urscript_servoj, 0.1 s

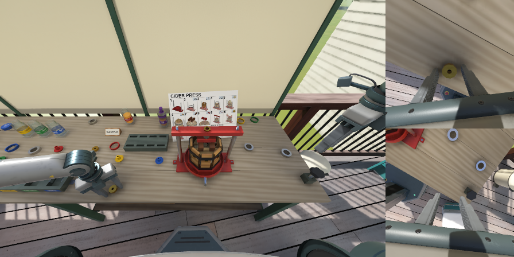R joints 114 86 -94 128 104 -104 -158, 387 -462 308, 0 0 -100, 38 -93 0, 49. L joints 77 75 -112 135 -118 68 99, 357 377 13, 0 0 -100, 56 -83 0, 57. Torso joints 738. Base. Head -1 46. Camera 134 -2 664, 69 -1 -72, -2 -100 0
servoj([1.9916, 1.4970, -1.6470, 2.2405, 1.8082, -1.8188, -2.7577]) # right
rq_move(157) # right
servoj([1.3437, 1.3134, -1.9599, 2.3510, -2.0645, 1.1945, 1.7361]) # left
rq_move(142) # left
set_torso([0.738])
set_base([0.000, 0.000, 0.0000])
set_head([-0.0192, 0.8036])

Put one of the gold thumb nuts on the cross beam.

servoj([1.3442, 1.3134, -1.9595, 2.3514, -2.0635, 1.1955, 1.7361]) # left
rq_move(221) # left
set_base([0.000, 0.000, 0.0001])
